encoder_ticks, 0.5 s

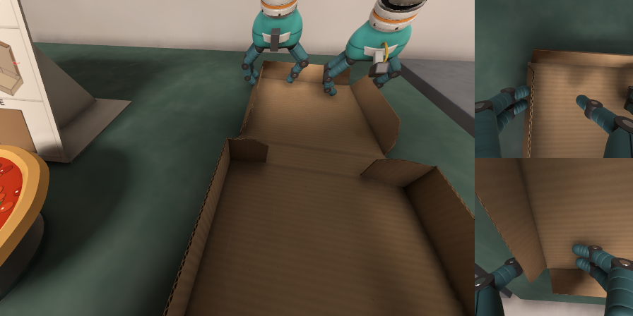R joints 89 58 -96 92 66 -63 -13, 567 -269 22, 32 -19 -93, 25 96 -12, 62, tips 0 -41 141, 12 35 140, -12 40 142. L joints 109 10 -117 54 -73 42 -35, 599 -87 32, 34 -14 -93, -21 -97 6, 70, tips 0 42 141, 12 -43 142, -12 -47 142. Torso joints 470. Base. Head 0 50. Camera 183 1 216, 64 0 -76, 0 -100 0
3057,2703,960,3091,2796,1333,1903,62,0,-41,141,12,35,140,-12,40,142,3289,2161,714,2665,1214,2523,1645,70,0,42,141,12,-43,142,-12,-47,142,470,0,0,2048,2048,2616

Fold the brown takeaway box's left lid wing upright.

3051,2683,954,3073,2787,1333,1910,69,0,-35,141,12,62,144,-12,40,142,3262,2138,725,2630,1241,2486,1604,50,0,42,141,12,-29,140,-12,-30,140,469,0,0,2048,2048,2616
